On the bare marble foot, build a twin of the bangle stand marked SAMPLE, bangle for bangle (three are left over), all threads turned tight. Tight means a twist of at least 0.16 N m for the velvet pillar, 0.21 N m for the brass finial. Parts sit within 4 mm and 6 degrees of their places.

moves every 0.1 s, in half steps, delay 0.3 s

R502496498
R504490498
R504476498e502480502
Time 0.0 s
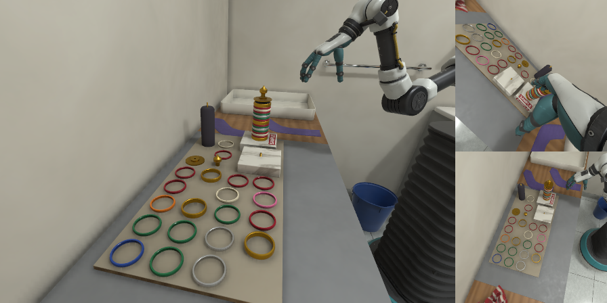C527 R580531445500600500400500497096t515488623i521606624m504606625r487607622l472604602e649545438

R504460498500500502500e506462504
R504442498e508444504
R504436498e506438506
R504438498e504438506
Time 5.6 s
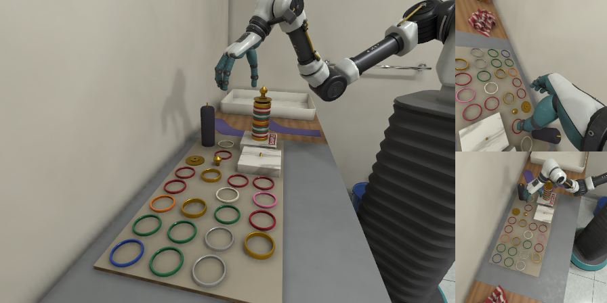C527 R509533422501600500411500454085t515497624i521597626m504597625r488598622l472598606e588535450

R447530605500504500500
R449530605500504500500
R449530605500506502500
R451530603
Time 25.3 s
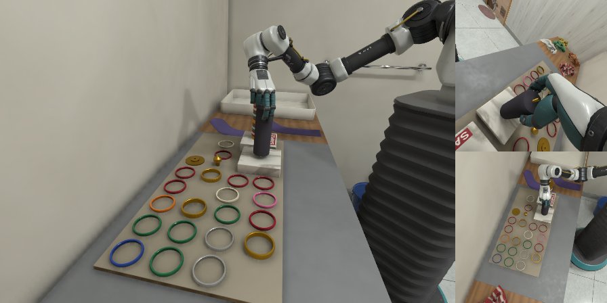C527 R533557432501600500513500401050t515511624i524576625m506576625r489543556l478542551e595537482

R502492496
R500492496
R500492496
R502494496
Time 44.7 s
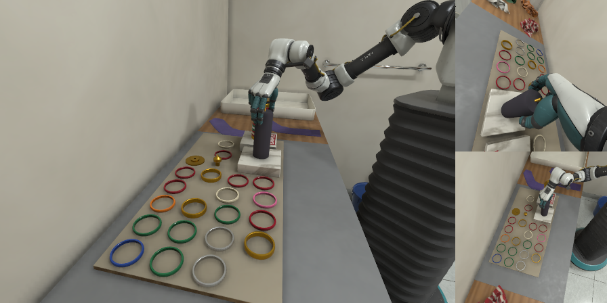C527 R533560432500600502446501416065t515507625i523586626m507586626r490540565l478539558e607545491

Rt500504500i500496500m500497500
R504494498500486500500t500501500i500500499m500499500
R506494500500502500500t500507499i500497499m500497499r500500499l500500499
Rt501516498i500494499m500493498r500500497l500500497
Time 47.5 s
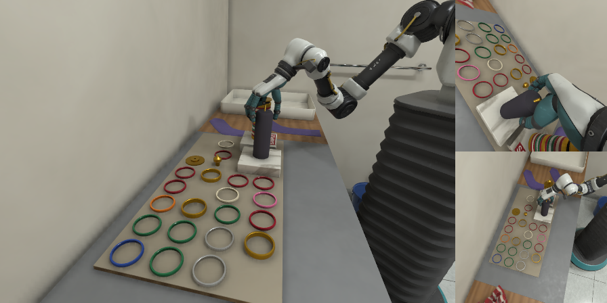C527 R532560432499600501405500468065t514506624i523586626m506586626r490540561l478541554e613557470

R504494498498382500500t500505500i500496500m500495500r500500504l501499503
R502496498498380500500
R502494498498382500500t500505500i500496500m500495500
R504494496498414498500t500504500i500496500m500497500
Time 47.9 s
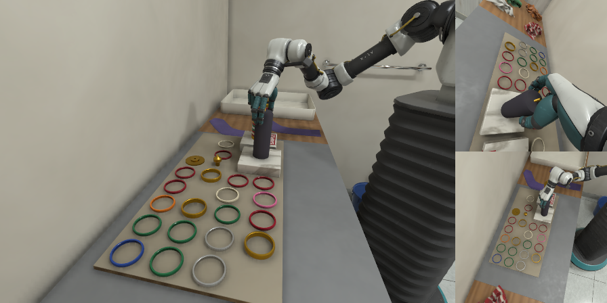C527 R533560432500600501451501413064t515507624i523586626m506586626r490540563l478540558e606544491

R504494496498462500500t500505500i500498500m500497499l500500499
R504496498500528500500t501513499i500495500m500494499r500500497l500500497
R502496500500580500500t501518498i500494499m500493498
R502496500500610500500t501516498l501500497
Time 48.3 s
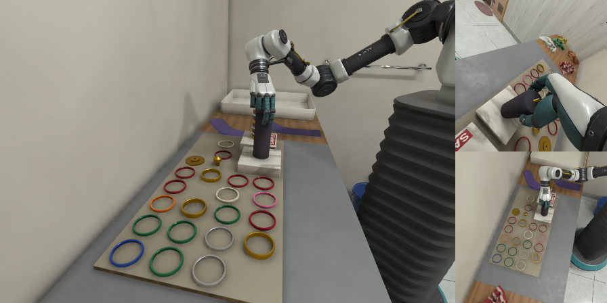C527 R533560431499600500513501401055t515511625i523581626m506580626r490540566l479539560e596539483

R502496498498620502500t502515498i499493499m500493498r500500497l501501497
R502496496498618502500t502511499i499495500m500494499
R502496496498616502500t502509500i499496500m500495500r500500497l500500498
R502496496498616502500t502507500i500497500m500496500r500500497l500500498
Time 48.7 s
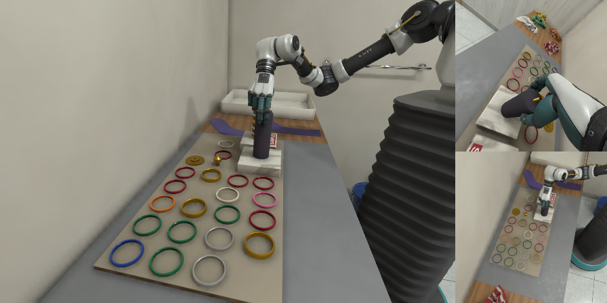C527 R533560432500600501465501406051t515513624i524580625m506579625r490540563l479539557e601540490

R502496496500616502500t502506500
R502496498500614500500m500497499r499501499l500501499
R502498498500616500500i500498499r499502500
R502498498500616500500t502505500i500498500r500501500l500500501
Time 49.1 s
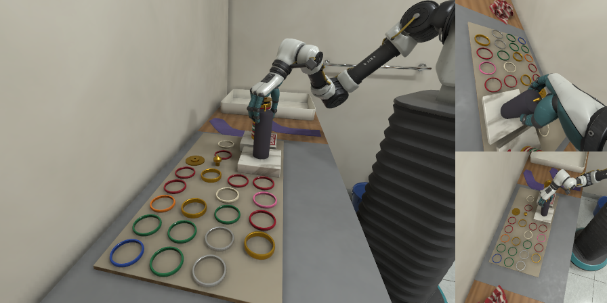C527 R532560432499600500411499454052t514512625i524580626m506579626r491540559l479540554e610551484

R504496498502586500500t501503500i500499500m500499500
R504496498502542500500t500499500i500501500m500500501r500499500l500499500
R502496500502480500500t500497500i500503500m500502500r500499500
R502498500502430500500t500495500i500505500m500504500
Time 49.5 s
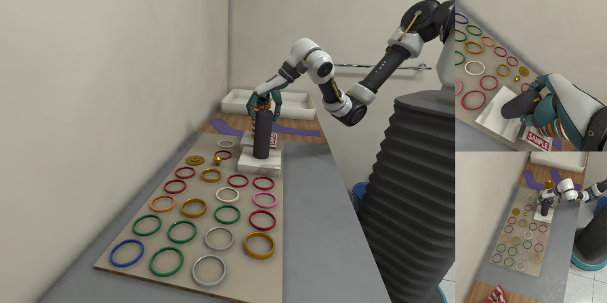C527 R532560432500600499403500524053t514512625i524580625m506579625r490542559l478540553e614560456

R502496500502398502500t500495500i500506500m500507499r500500502l501500502
R504496500500386502500t500498500m500505500r500500504l501500504
R504494498500386500500t501500500
R506496496500386498500r500500504l500499504
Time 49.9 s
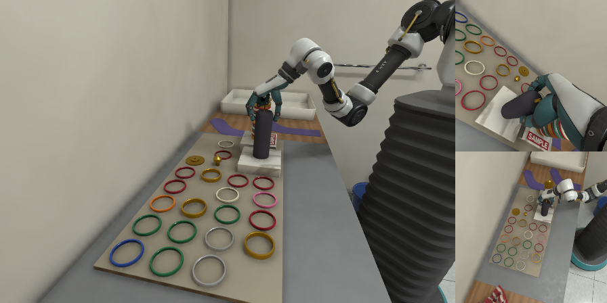C527 R532560432500600500400500507060t514508625i524584625m506583626r490541559l478540553e614560455

R504494496500388498500r500500502l500500502
R504494496498386498500r500500502l500500502
R502494498498384500500t500501500i500497500m500498500r500500502
R502494498496382500500t500504500i500495500m500495500
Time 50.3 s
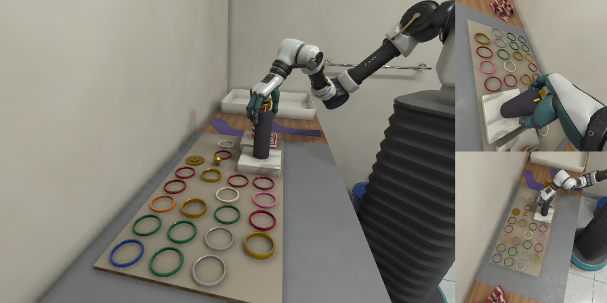C527 R533561432500600502421501439065t515507625i524587625m506587626r490540564l479539558e610552483

R502494498498380498500i500495500m500495500
R504494496498406498500t500504500i500495500m500495500
R504494496498452500500t500504500
R502496498500518500500t500500499i500499500m500499500
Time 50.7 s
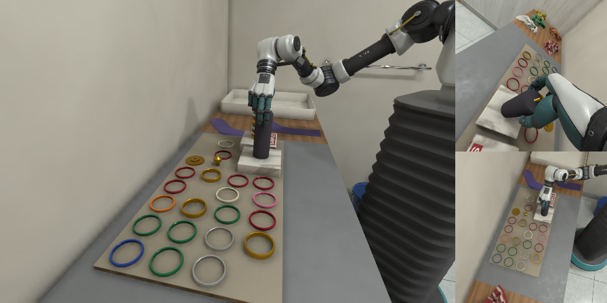C527 R533560432499600501483501401059t515509625i524583625m506584626r490540566l479539559e602541490

R502496500500574500500t500507499i499498500m500497499r500500499l500500499
R502496500500608500500t500514499i499495500m500494499r500500497l500500497
R504496500498618502500t501517498i499493499m500493498l501500497
R502496498498618502500t502512499i500494499m500494498r500500497
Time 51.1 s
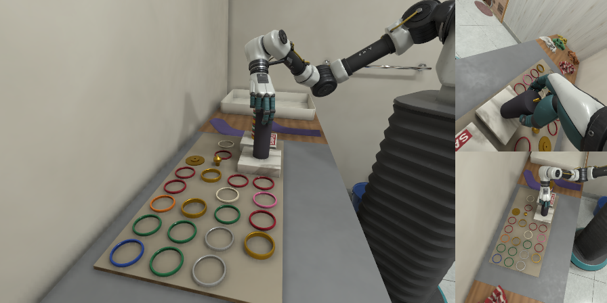C527 R532560431500600501504501400055t515510624i524580625m506580626r490540566l479539559e596539483

R502496496498614502500i500493499m500493499r500500497l501501498
R500496496500614502500t502508500i500494500m500494500l500500498
R500496496500614502500t502507500i499495500m500495500r500500497l500500498
R502496498500614500500t502505500i499497500m500497499r500500497l500500498
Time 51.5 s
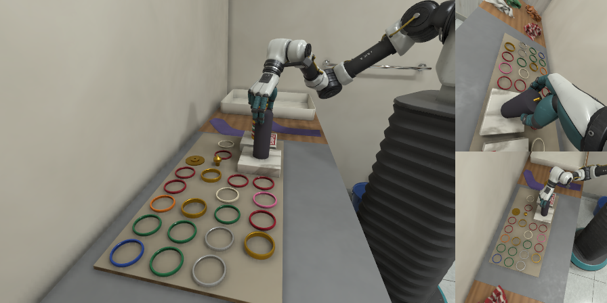C527 R533560432500600500436500423051t514513624i524579625m506579625r490540563l479539556e606543492

R502498498500614500500t502505500m500498499r499501498
R504498498500616500500t502504500i500498500r499501500l500501500
R504498498502594500500t501502500i500499500m500499500r500500501
R504496498t500501500i500499500m500500501l500500501
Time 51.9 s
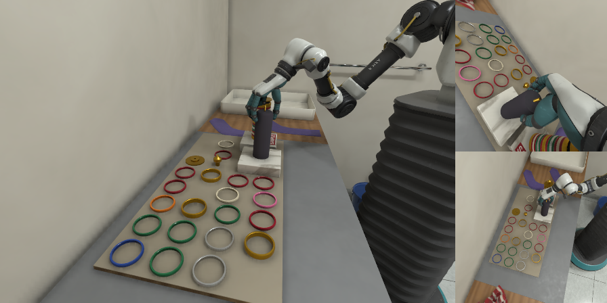C527 R532560432500600499401500485052t514511624i524579626m506579626r490540559l479540554e612557472

R502496500504492500500t500498500i500502500m500501500
R502498500502438500500t500496500i500504500m500503500
R504498500502402500500t500494500i500508500m500507500r500500501l500499501
R504496500500388500500i500506500m500506500r500500502l500500502
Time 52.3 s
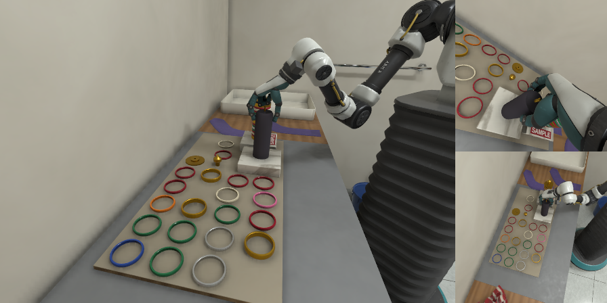C527 R532560432500600500406500534054t514511624i524579626m506580626r490541560l478540554e614560449

R504494498500386500500t500499500r500500503l500500503
R504494496500386500500t501501500r500501503
R504496494498386498500t501502500r500500503
R504496496498386498500l500500502
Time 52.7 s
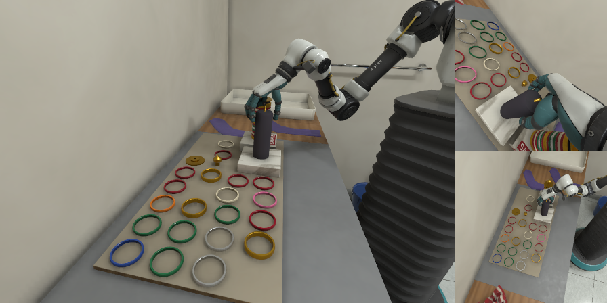C527 R532561432499600501406500466066t514505624i524586626m506587626r490540562l478540556e612556475

R504494498498384498500r500500502
R502494498498382500500t500505500i500496500m500495500r500500502l501499502
R502494498498378500500
R502494496498398498500t500505500i500496500m500495500
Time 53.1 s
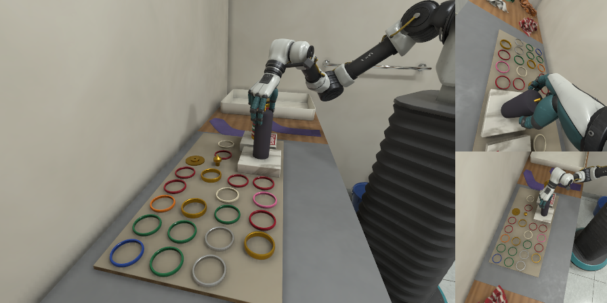C527 R533561432500600502452501412065t515507624i524586626m506587626r490541565l478540559e605543492

R504494496t500499500i499500500m500499500
R504496496498484500500t500506500i499497500m500497499r500500499l500500499
Rt500516498i499493499m500493498r500500497l500500498
R504496500500502500500t501526496i499489498m500489497l500500497
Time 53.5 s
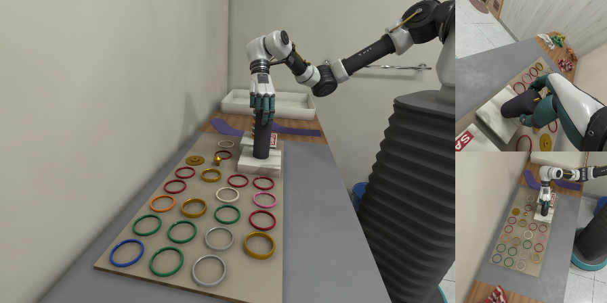C527 R533560431499600501511501401056t515511624i524582626m506582626r491540566l479539560e597539484

Rt501523497i500492499r500500497l501500497
Rt501512499i500497500m500496499r499500497
R504494496500506500500t501508500i500499501m500498500l501501498
R502496498500540500500t500507500m500499500r500500497l500500498
